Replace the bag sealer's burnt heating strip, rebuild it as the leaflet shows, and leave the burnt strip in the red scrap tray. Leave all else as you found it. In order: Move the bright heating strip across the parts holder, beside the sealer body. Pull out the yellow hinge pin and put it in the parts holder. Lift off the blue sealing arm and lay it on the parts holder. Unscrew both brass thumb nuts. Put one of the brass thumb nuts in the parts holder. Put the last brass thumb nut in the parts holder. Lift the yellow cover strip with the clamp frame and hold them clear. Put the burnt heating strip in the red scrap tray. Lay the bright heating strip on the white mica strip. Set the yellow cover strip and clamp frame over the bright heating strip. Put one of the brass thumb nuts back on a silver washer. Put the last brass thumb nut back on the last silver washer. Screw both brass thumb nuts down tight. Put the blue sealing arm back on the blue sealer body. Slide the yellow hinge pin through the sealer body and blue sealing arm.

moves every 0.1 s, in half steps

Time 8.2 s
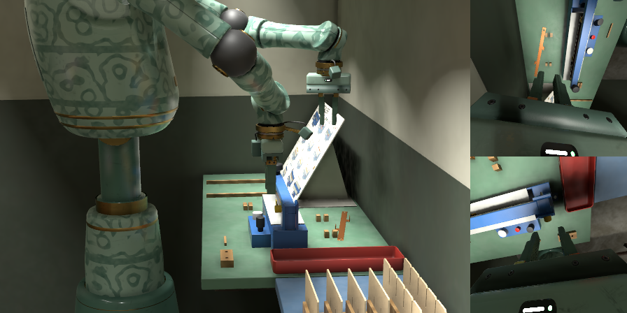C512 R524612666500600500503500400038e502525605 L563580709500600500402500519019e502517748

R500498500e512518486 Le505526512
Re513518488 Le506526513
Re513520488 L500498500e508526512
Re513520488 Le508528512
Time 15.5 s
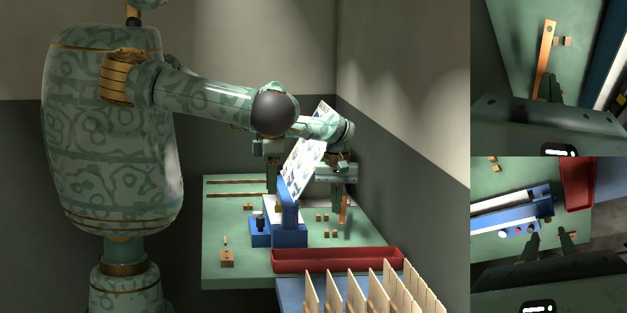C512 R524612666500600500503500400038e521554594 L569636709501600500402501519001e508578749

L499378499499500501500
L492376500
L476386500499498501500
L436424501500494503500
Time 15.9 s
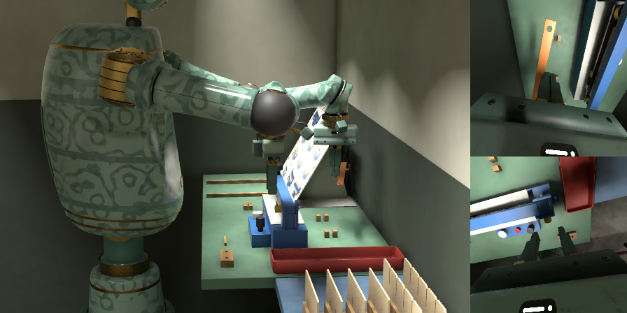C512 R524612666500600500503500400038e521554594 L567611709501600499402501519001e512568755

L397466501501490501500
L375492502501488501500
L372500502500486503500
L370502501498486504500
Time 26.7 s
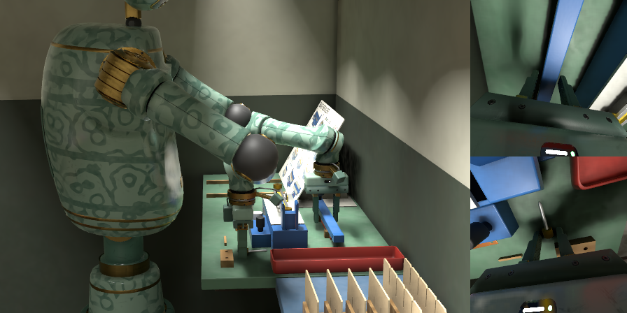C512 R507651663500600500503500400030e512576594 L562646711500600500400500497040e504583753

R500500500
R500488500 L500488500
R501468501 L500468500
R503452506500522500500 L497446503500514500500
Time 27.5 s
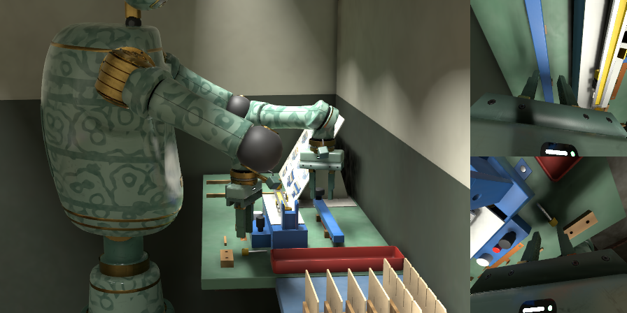C512 R508638666500600501449500414033e515571595 L559630714500600500408500540036e504578762

R512466522500606500500e510492518 L469458525501606501500
R510466520499606501500e509492519 L469460525501606501500
R510466520499606501500e509490519 L467464527500606503500
R512464522499606499500e510484520 L464472529500606503497
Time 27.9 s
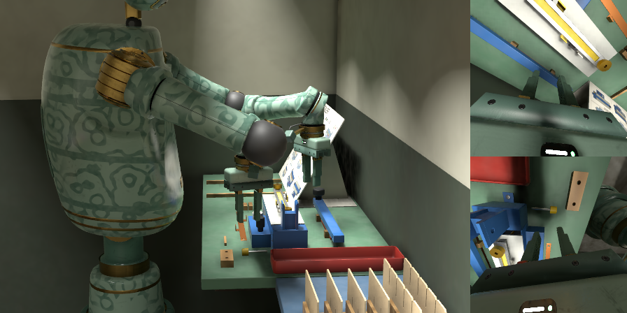C512 R511631670499600500403499476033e517569598 L553621720500600500464500593036e501576771

R510464520499606499500e509488519 L461480532500606500500
R510468520500606500500e509490519 L460492536500604500500e466516534
R512470519500606500500e509488519 L457502539500604503500e461522532
R515476516500604500500e506490516 L455508540500604503500e457522533
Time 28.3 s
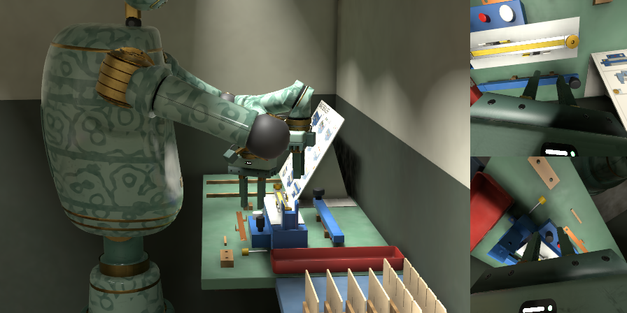C512 R513624675500600501415500552033e519566602 L544619728500600500540500592033e494579778

R520482514499606499500e505496514 L454510541501606501500e451522533
R525490510497606500500e502496511 L455510540501600501500e453520529
R529496509500606500500e502494509 L458508537501594501500e453518526
R532500509500606500500e501500507 L466506531501578501500
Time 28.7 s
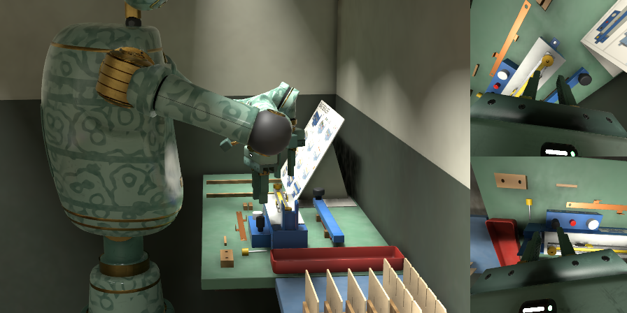C512 R519621677500600500478500597033e520565605 L535621736500600500592500539033e484584785

R531500507500606500500e501502507 L476506521501556501500
R531500507500606500500e502498509 L487504512500532500500
R532500506499606499500e504494510 L494502505
R532500506499604499500e501498510 L499498501
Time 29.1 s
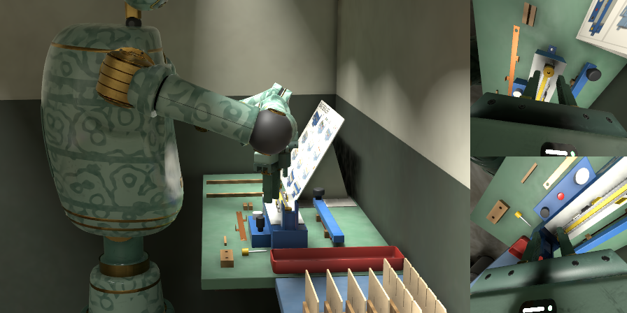C512 R526621679500600500554500584033e520565607 L532622740501600500599499512033e479585787

R534500507500606500500e501500510
R531500507500604500500e502500511
R528500507499598499500e502498511
R524500506499580499500e500502508
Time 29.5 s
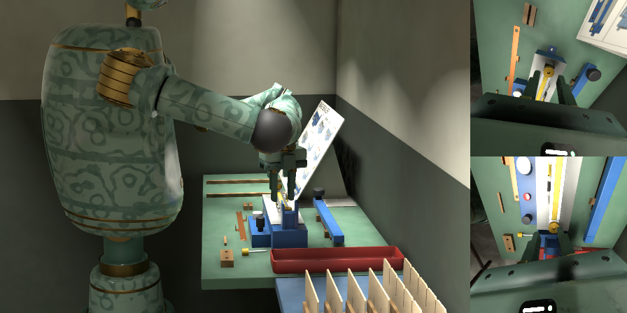C512 R533622681500600500597500523033e520565609 L532622740500600500599500513033e480585787

R517500504500554500500
R507500502500532500500
R503500500500514500500
hold
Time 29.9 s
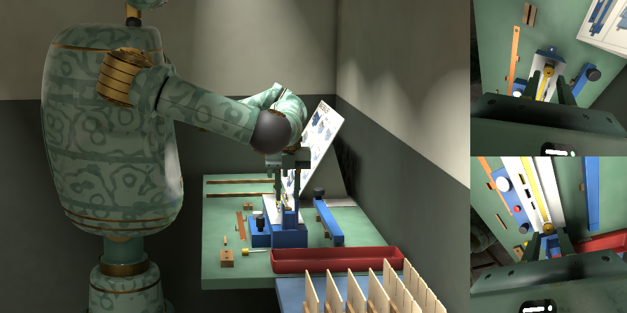C512 R535622681500600500600500495033e520566610 L532622740500600500599500513033e480585787

hold
hold
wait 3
R497514500 L499516499500488500500
R496530498 L500532497500476500500
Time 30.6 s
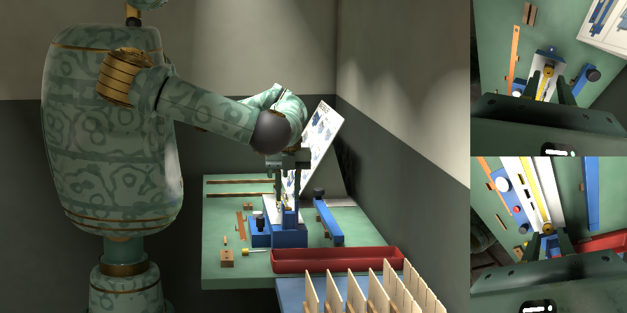C512 R535623681500600500600500495033e520567610 L532623740500600500599500516033e479586787

R496536498 L500536497500480500500
R499530499 L500530500500490500500
R499518499 L497518500
hold
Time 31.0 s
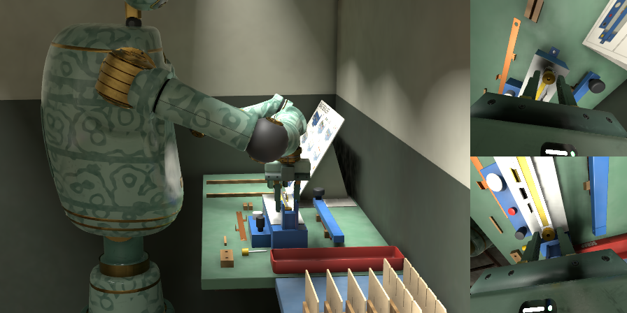C512 R535629681500600500600500495033e518570610 L532630739500600500597500526033e477589785

L499500499500500500500
L500500500
R499500501500500500480 L500498500500500500480
hold
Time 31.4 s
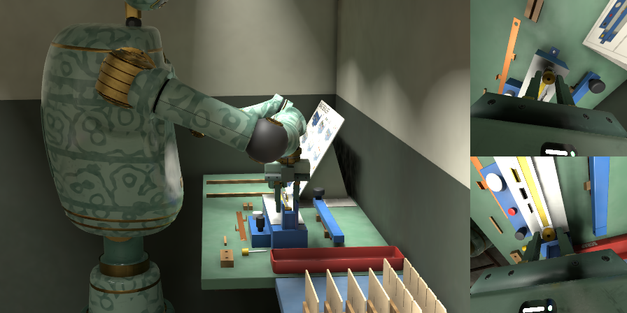C512 R535629681500600500600500495024e518571610 L532629739500600500597500526023e477589785

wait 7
L499498499
hold
hold
R499498499500474500500 L499498499500474500500
R500498500500444500500 L499498499500444500500
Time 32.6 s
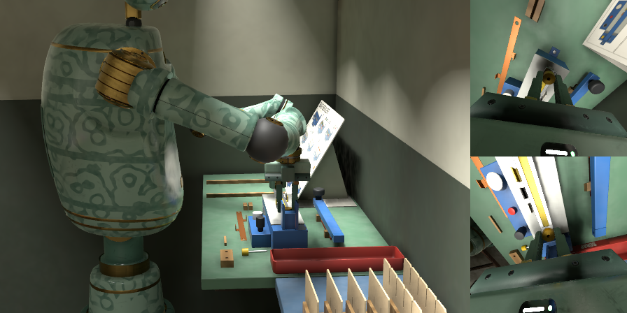C512 R535629681500600500600500502024e519570610 L532629739500600500594500533023e477589785

R500498500500414500500 L497498500500414500500e501492507
R499498499501392499500 L497498500500392500500
R499498499503382500500 L497498500500382500500
R499498499500378500500 L497498500501378499500e504486510
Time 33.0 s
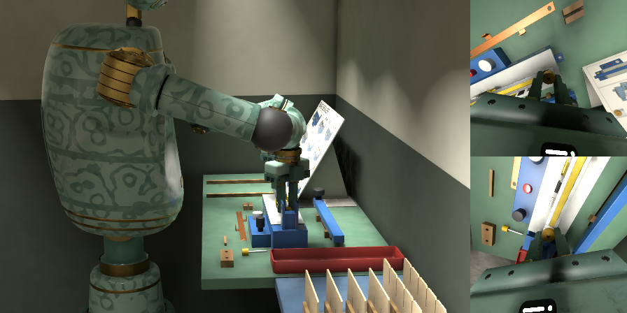C512 R535629681500600501573500569024e521564610 L532629739500600500548500588022e478586787

R499498499500378500500 L496498498501378499500
R499498499501378499500 L496498498500378500500
R499498499501380499500 L496498498500378500500e504488507
R499498499501380499500 L496498498500378500500
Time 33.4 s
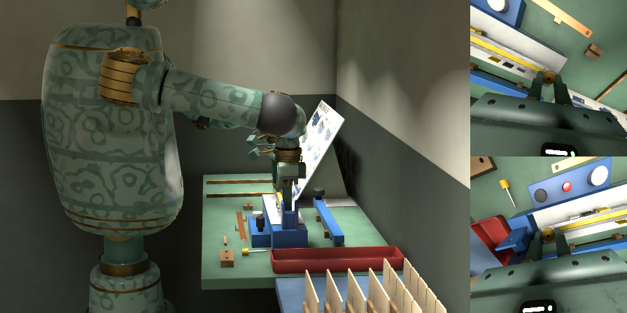C512 R535629681500600500491500600024e523556612 L532629740500600500461500592022e479584788

R499498499501380499500 L497498497500378500500
R499498499501380501500 L496498496500378500500
R499498499501380501500 L496498496500378500500e504492504
R499498499501378501500 L497496494500378500500
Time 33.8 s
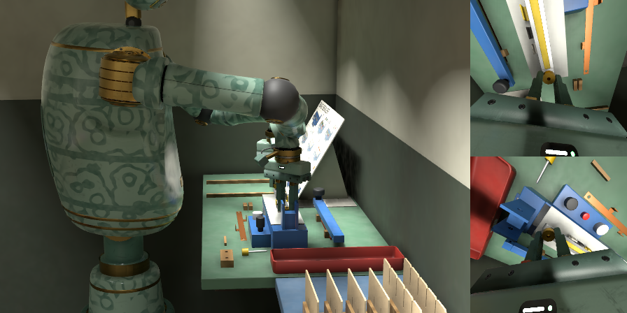C512 R535629681500600500416500555024e524550614 L532629740500600500403500526022e480581790

R499498499501380499500 L499496496499380499500
R499498499503380500500 L499496496499378499500
R499498499501380501500 L499496496499378499500e503494503
R500498497500378500500 L500496494500378497500
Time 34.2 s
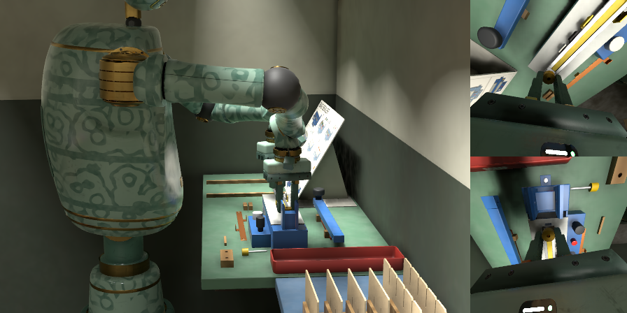C512 R535629681500600501405500469024e525544616 L531629740499600500419500441022e481579791

R500498497500380500500 L502496496500380497500
R500498497500380500500 L502496496500378497500
R500496497500380500500 L502496496500380497500
R500496497500380500500 L503496497500380497500e503494503
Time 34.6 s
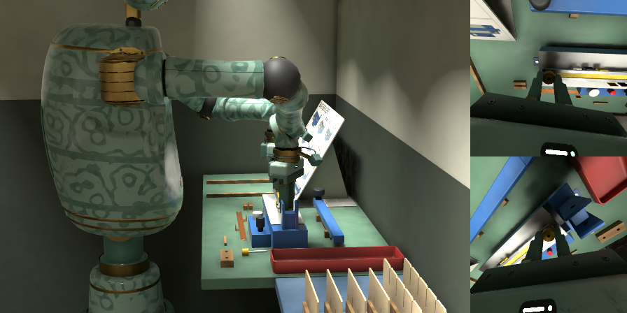C512 R535629681500600500465500406024e525540618 L531629739499600500495500400022e482576792

R501496499501378499500 L503496497500378497500
R501496499501384499500 L501496499500382497500
R501496499500404500500 L503496500500402497500
R501496499500430500511 L503496500501428499513
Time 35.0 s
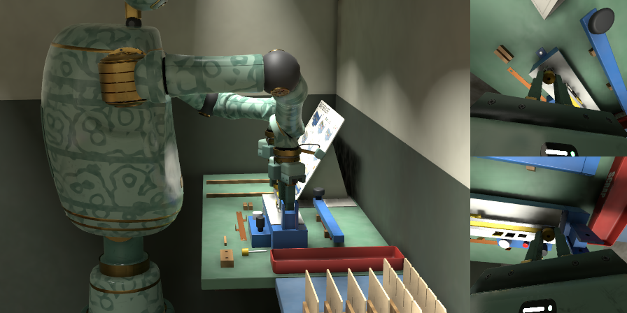C512 R535629681500600500545500411024e525537620 L531629739499600500570500429022e483575793

R501496499500462500500 L503496500501462499500
R501498499500486500500
R500500500 L503496500499498499500
hold
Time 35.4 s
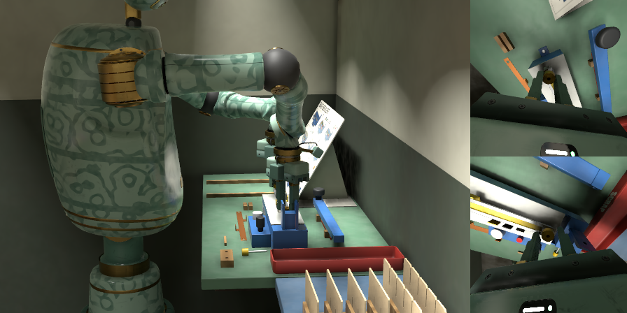C512 R535629681500600500560500420035e525536620 L531629739499600500582501442022e483574793

hold
L500498500501502499500
hold
hold
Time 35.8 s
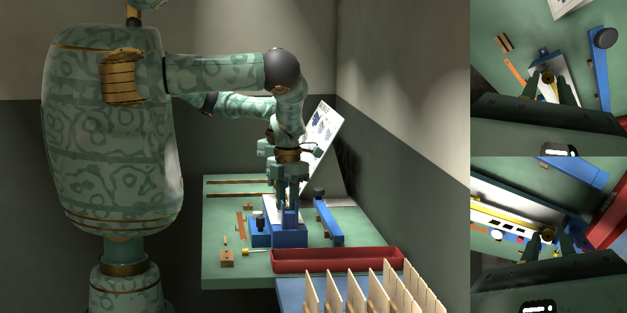C512 R535629681500600500560500420035e525536620 L532629739500600500582500442035e483574793

hold
R497498500500526500500 L497500500500526500500
R496498501500556500500 L497500500500554500500
R497500500500584500500 L497498500500584500500e496512496
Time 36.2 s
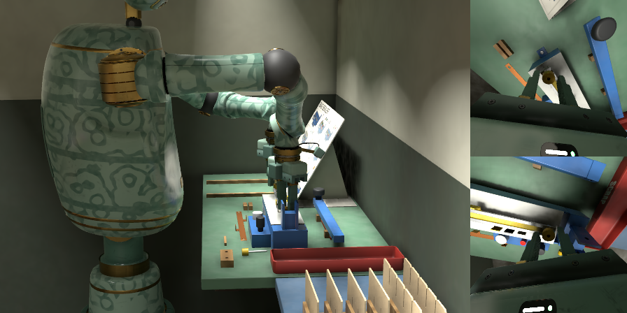C512 R535629681500600500543500410035e525536620 L531629739500600500569500427035e483574793

R499500499500606500500 L499498499501608501500
R499500499500618500500e501522486 L500500500501618501500
R499500499500622500500 L500500500500622500500
R500500500500620500500 L500498500500620500500
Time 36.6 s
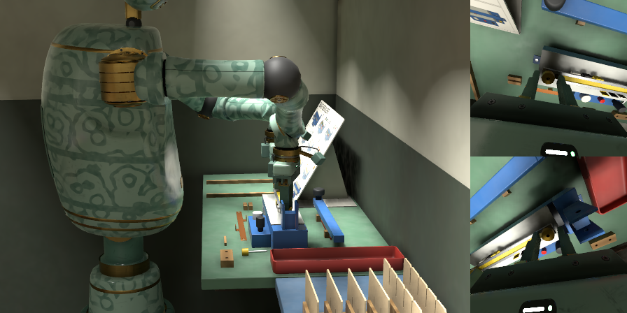C512 R534629681500600500462500408035e525540617 L531629739500600500492500400035e482577792

R500498500500622500500 L499498501500622500500e495512494
R500500500500620500500 L499500501501620501500
R499500501499618499500 L500500500501618501500
R499500499497622500500 L499500499500620500500
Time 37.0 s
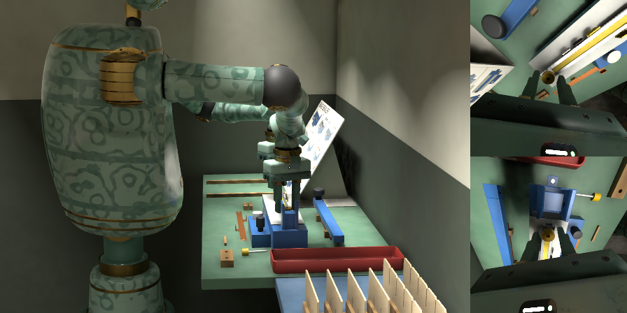C512 R534629681500600500404500474035e525545615 L532629739500600500416500445035e481579791

R500498500500620500500 L499500499500618500500e495514494
R500500500500620500500 L500500500500620500500
R499500499500618500500 L500498500500620500500
R497500500499618499500 L500498500500620500500e496512493
